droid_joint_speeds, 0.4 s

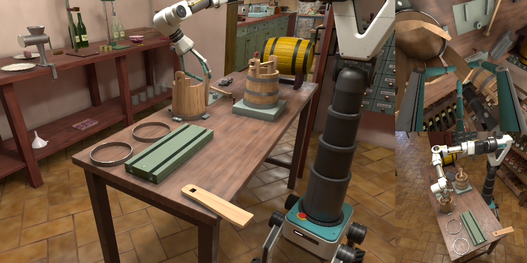R joints 98 103 -111 106 107 -104 -140, 180 -560 175, -46 34 -82, -67 47 57, 41, tips 0 -21 196, 28 10 198, -29 11 198. Torso joints 454. Base. Camera 1121 230 517, -67 -59 -45, -66 75 0

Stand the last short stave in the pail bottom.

[-0.03, -0.07, -0.04, -0.10, 0.00, 0.05, -0.07, 0.85, 0.000, 0.000, 0.000, 0.000, 0.000, 0.000, 0.000, 0.000, 0.000, 0.000, 0.000, 0.000, 0.000]
